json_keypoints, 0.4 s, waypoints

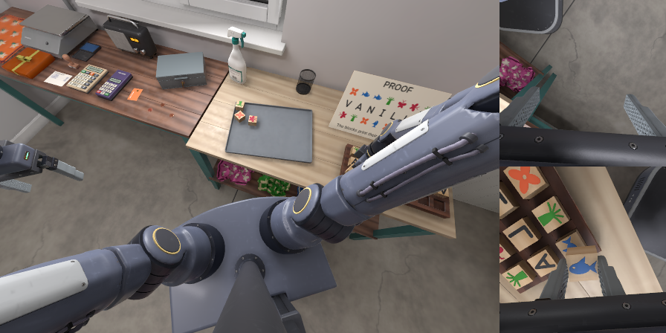R 189 -459 86, 0 0 -100, -48 88 0, 36. L 289 412 294, 0 0 -100, 0 100 0, 110. Base. Head -14 66. Camera 28 -15 709, 40 -10 -91, -25 -97 0
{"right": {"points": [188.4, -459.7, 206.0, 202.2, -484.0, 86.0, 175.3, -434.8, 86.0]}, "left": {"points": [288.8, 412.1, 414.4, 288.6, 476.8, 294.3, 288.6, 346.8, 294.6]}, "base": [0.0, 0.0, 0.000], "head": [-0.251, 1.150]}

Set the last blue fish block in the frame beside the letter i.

{"right": {"points": [110.8, -581.1, 204.2, 129.3, -597.6, 84.2, 92.5, -564.9, 84.1]}, "left": {"points": [288.7, 411.7, 414.6, 288.6, 476.5, 294.4, 288.6, 346.5, 294.7]}}
